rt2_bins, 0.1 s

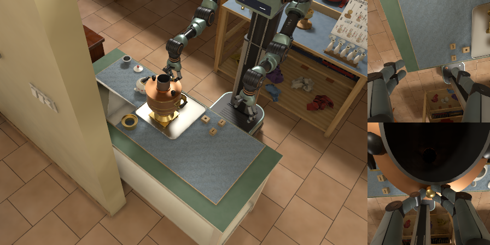R 651 -130 298, 0 -1 -100, -1 -100 1, 8, tips 0 -12 145, 12 12 146, -12 13 147. L 659 333 382, 1 0 -100, -27 -96 -1, 92, tips 0 55 145, 12 -55 146, -12 -54 147. Base. Camera 1684 742 1664, -48 -37 -80, -64 77 4

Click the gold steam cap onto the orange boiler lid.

0 128 128 128 128 128 128 255 128 128 128 128 128 128 128 128 128 128 128 128 128 128 128 69 128 128 128 128 128 128 128 128 128 128 128 128
